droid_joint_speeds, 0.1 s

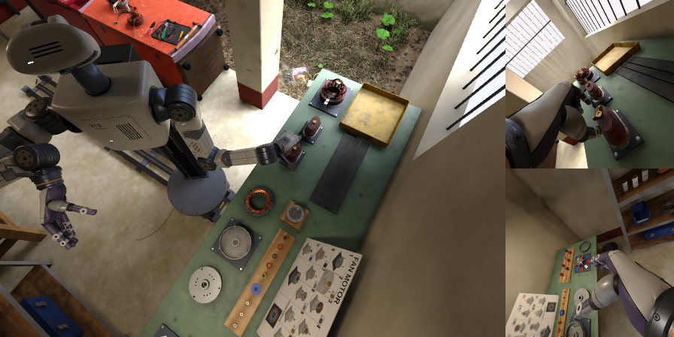R joints 93 41 -70 144 -128 98 -7, 454 -53 446, 53 73 -43, 66 -67 -33, 96, tips 15 -12 123, 21 106 124, 4 106 125, -13 107 122, -28 104 102. L joints 7 1 66 124 -53 -91 46, 114 629 150, -20 24 -95, 65 -70 -31, 33, tips 15 -14 125, 15 -80 125, 6 -44 74, -10 -40 66, -22 -39 59. Torso joints 764. Base. Camera 590 453 1082, -39 -1 -92, 8 100 -5

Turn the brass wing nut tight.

[0.00, -0.01, 0.00, 0.00, 0.00, 0.01, 0.00, 0.00, 0.000, 0.000, 0.000, 0.000, 0.000, 0.000, 0.000, 0.000, 0.000, 0.000, 0.000, 0.000, 0.000, 0.000, 0.000, 0.00, -0.06, 0.03, 0.01, 0.02, 0.10, 0.18, 0.66, 0.000, 0.000, 0.000, 0.000, 0.000, 0.000, 0.000, 0.000, 0.000, 0.000, 0.000, 0.000, 0.000, 0.000, 0.000, 0.000, 0.000, 0.000, 0.00]
